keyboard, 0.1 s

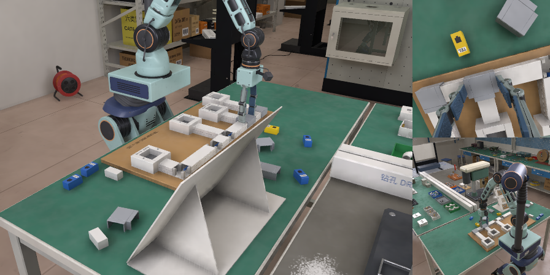R 163 552 1310, 0 100 0, -53 0 -85, 66. Base. Camera 613, 1 45 89, 100 -2 0

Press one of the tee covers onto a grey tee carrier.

> f1 x10
